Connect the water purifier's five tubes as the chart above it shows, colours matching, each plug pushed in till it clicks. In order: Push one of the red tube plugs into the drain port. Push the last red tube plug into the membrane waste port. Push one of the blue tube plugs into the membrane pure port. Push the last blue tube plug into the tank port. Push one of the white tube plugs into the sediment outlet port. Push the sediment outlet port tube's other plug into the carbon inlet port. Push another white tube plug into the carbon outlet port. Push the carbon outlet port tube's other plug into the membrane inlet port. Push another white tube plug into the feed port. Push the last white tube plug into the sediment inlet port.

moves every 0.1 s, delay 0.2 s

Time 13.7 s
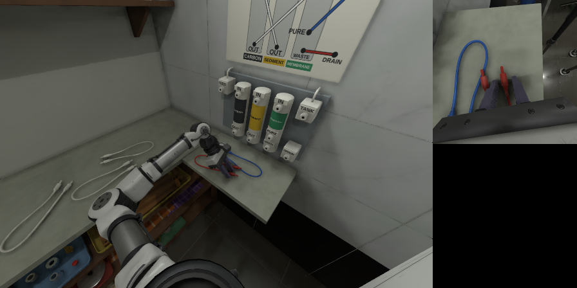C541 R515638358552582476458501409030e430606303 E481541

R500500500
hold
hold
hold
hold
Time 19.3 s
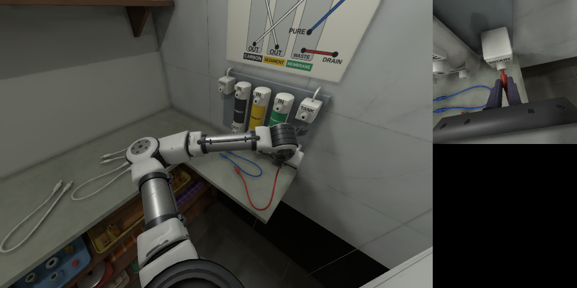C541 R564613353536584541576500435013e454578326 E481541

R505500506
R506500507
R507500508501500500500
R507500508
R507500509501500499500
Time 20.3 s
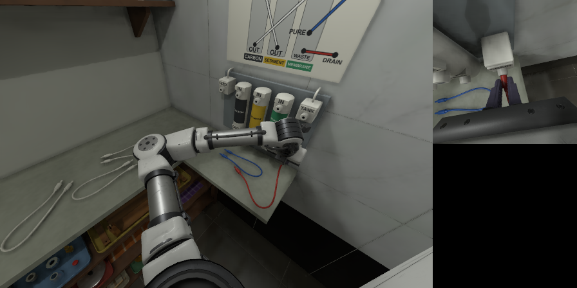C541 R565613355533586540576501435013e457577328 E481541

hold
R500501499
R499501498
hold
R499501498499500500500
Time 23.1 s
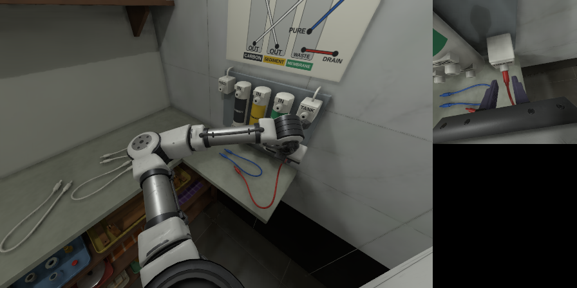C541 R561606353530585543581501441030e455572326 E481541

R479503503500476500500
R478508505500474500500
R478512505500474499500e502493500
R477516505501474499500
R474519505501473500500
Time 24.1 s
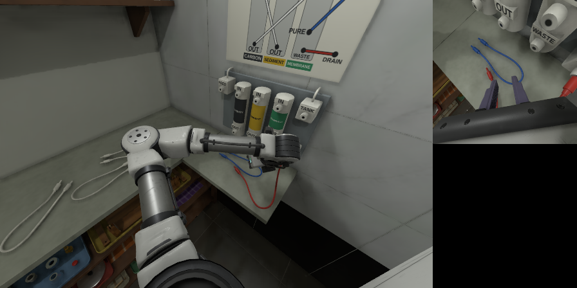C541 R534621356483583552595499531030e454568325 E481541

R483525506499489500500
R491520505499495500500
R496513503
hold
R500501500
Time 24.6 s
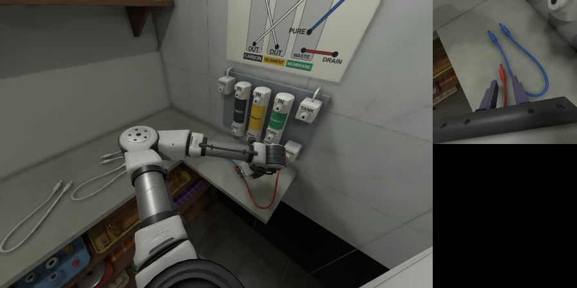C541 R526632359474584548588500548030e453568325 E481541

R500500500
hold
R499501500501500501490
R498502501503500502500
R497503501504500502500
R497504501503500502500
R497505501
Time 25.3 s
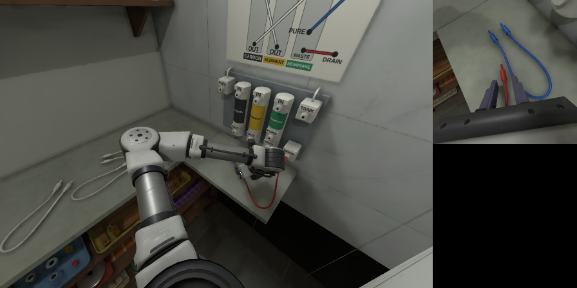C541 R525633359472581551588500548024e453568325 E481541

R498505501
R499505502
R499505502e501499500
R499505501
R499504502
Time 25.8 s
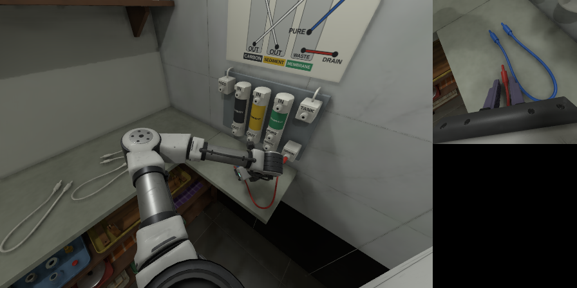C541 R524636360471580552588500548020e453569325 E481541

R498503504
R498503505
R498503505
R500500500
R500500499
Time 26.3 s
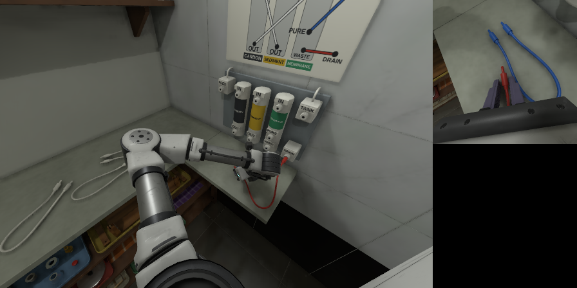C541 R523637362471580552588500548020e453570325 E481541

hold
hold
hold
hold
R500500500500500500480
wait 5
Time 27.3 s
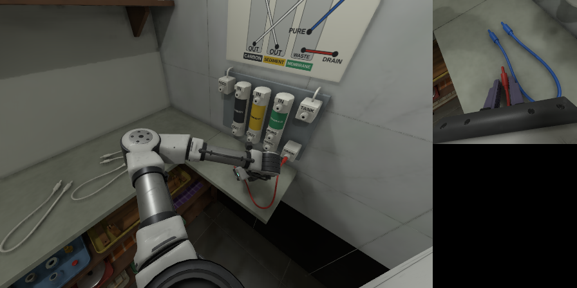C541 R523637361471580552588500548013e453570325 E481541

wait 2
R500490500501501500500
R501479499501503500500
R502473498500508500500
R504473497500514501500e489482490
R506478496501519501500e485483487
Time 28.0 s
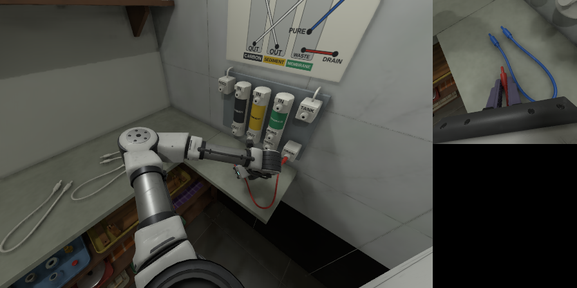C541 R523631361473580554589500545012e450566323 E481541

R508482496501523500500e480488484
R510486496501525500500e477492483
R511487496501526500500e479496483
R511489496501527500500e477498481
R511491497501527500500
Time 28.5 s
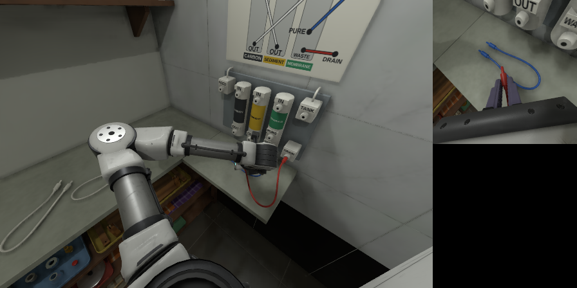C541 R528621359496579561600501506012e440560315 E481541

R510491498501527500500
R510492498500526500500
R510493499500524499500e486505486
R511494501500522500500e489501490
R514496507500518500500
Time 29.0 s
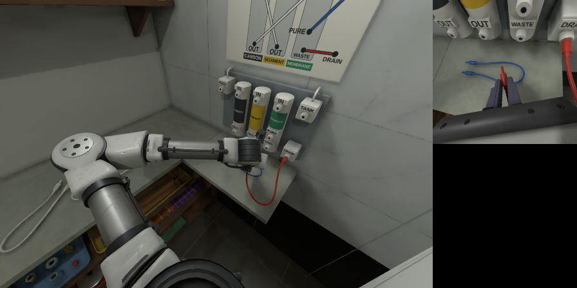C541 R534616357526579555590501457012e430562306 E481541

R517498512500514500500
R515500513500508500500
R511501512500503500500
R506501507
hold
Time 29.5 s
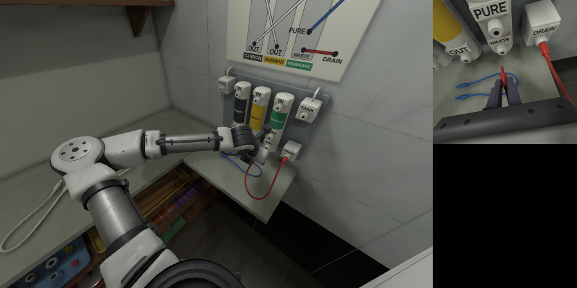C541 R541615362539579546576500435013e433563309 E481541

R500500500
hold
hold
R502498500501501499500
R503496500
R503495500501500499500
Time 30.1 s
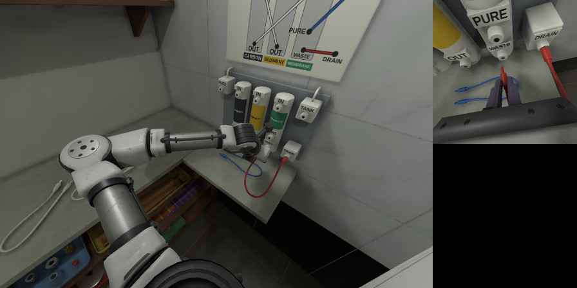C541 R542615363540579547576500435013e433564310 E481541

R504495500501500499500
R504495500501500499500
R504497501501500499500
R504499503
R504500505
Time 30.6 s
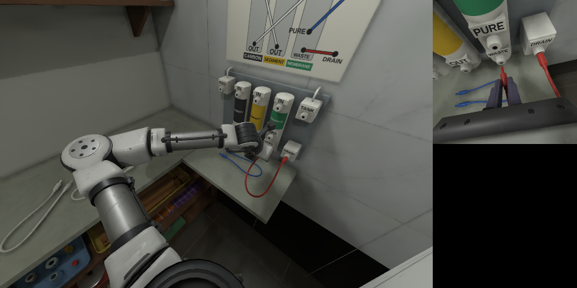C541 R545613364542577548576500434013e434564310 E481541

R504500505
R504500504
R503500504
R503500504
R504499504
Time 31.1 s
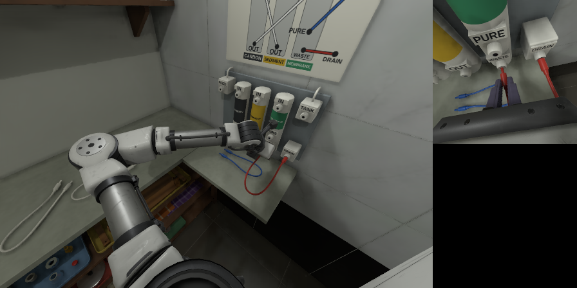C541 R546613366541577548576500435013e436564312 E481541

R505499505
R505500506
R506500506
R507500507
R507500508
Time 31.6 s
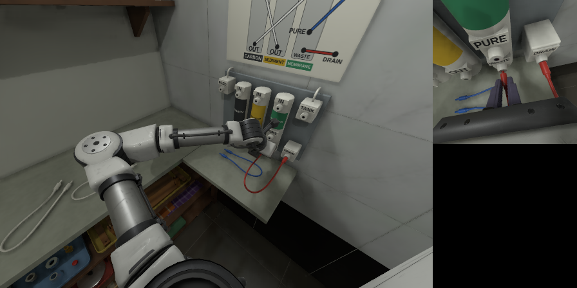C541 R548613368541578548576500435012e438564314 E481541

R508501508
R508501508500500499500
R509501510
R501501501501500500500
hold
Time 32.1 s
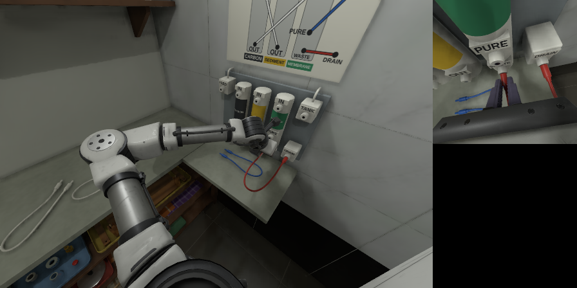C541 R549612369540579546576500435013e440564316 E481541

R500502499
hold
hold
R499502498
hold
R498501497
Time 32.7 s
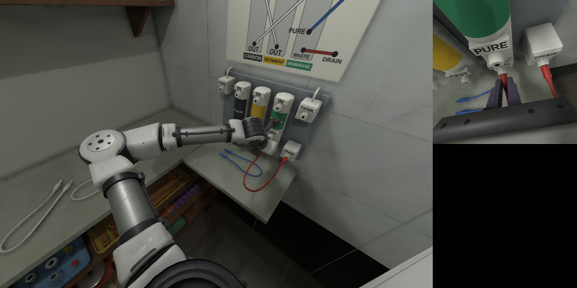C541 R549612369540578548576501435012e439564315 E481541

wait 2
R503502502
R506502506
R506502507
R505502506
R503502504
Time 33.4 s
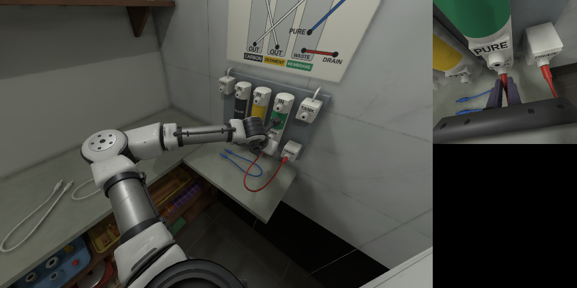C541 R549612369539579547576501435012e441564316 E481541

R501502502
hold
hold
R500500500500500500500
hold
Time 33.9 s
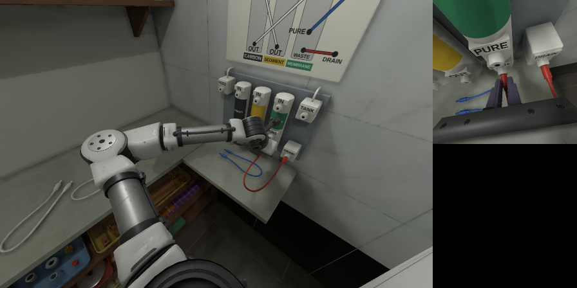C541 R549612369539579547576501435012e440564315 E481541

hold
hold
R501501500500500500534
hold
hold
hold
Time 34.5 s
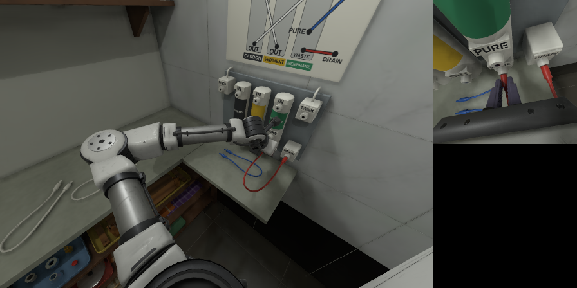C541 R549612369539579547576501435012e440564315 E481541

hold
hold
R499499500
R496492497500500499500
R492484493
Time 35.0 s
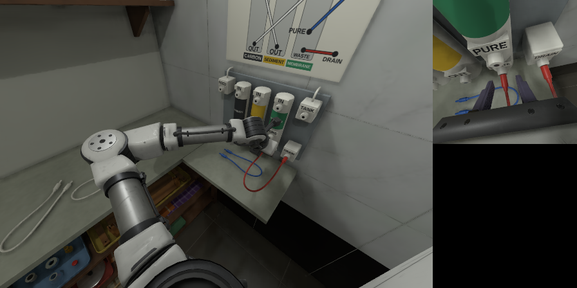C541 R549612369539579547576501435046e440564315 E481541

R486478490500497500500
R481475489500494500500e488483484
R479481495500491500500e490483485
R480491502499488500500
R480505512498482501500
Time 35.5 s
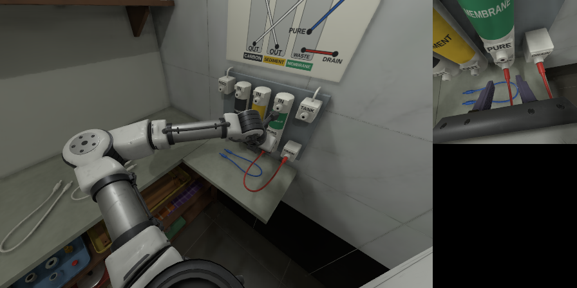C541 R542602364537578550580501440046e434558308 E481541

R478516521499477501500
R475525527499474500500
R473529530498472500500e511503511
R471533530497472500500e512505512
R470536528497474500500e512511513
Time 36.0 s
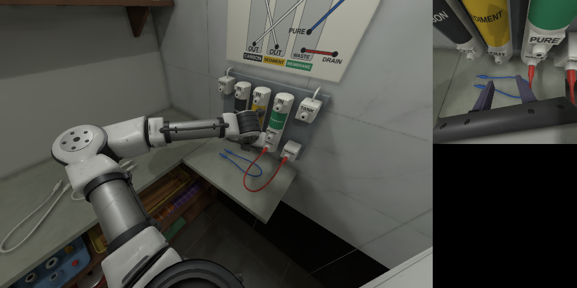C541 R529609374515580558597500476046e437557311 E481541

R475537524498479500500
R482535519499486500500
R490528514499492500500
R495520509e506510506
R498511505
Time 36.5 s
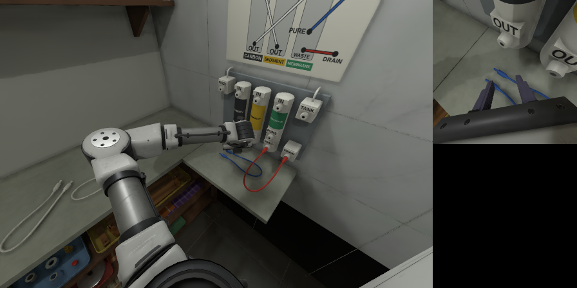C541 R516629388492582556599500515046e441566317 E481541

R500504502500500500500
hold
hold
R500500499500500500491
R501502500502498501500
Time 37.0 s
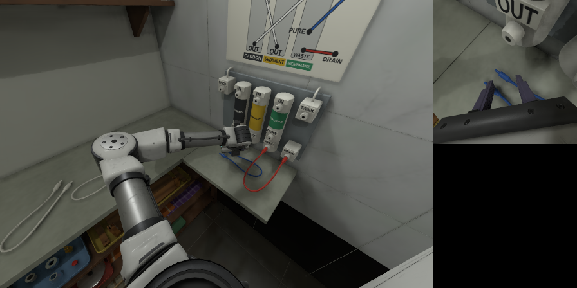C541 R515632389491582556599500516046e441567317 E481541

R501503501505497501500
R501504501507496501500
R501504501507496501500
R501504502
R500504503
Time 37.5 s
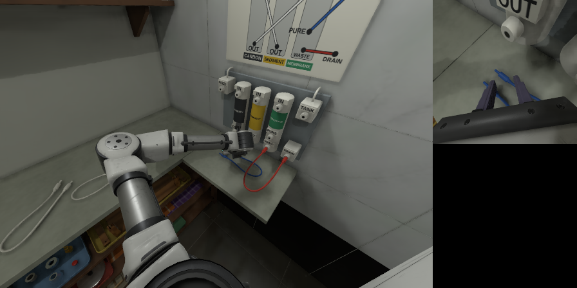C541 R516634389486577563598500522037e443569319 E481541

R499504504
R499505504
R499505504
R499504503e502499501
R499504503
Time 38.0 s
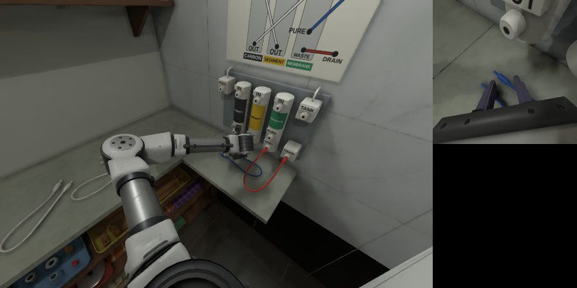C541 R515636392486576563598500522037e444570319 E481541

R499504504
R499504504
R500500500
hold
hold
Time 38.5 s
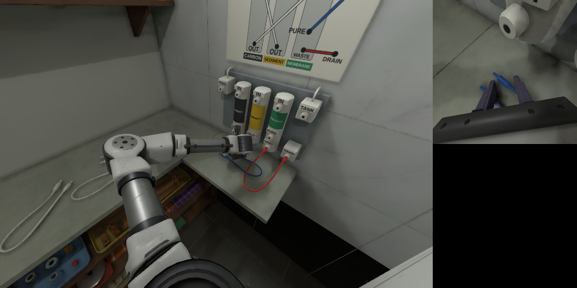C541 R515637392486576563598500522037e444570320 E481541

hold
hold
hold
R500500500500500500463
hold
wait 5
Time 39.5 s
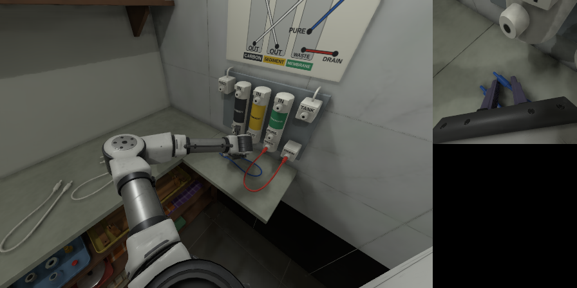C541 R515637393486576563598500522014e444570320 E481541

hold
hold
hold
R501491498501502500500
R502482495501505500500
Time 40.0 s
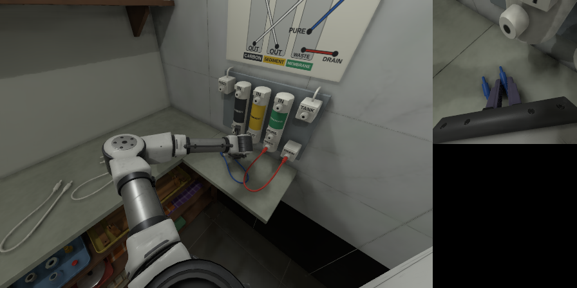C541 R515637393486576563598500522013e444570320 E481541

R503477488501512500500
R505476482502518500500e479483480
R508477478502522500500e478482477
R511477477502524500500e479484476
R517473477502525500500e483484478
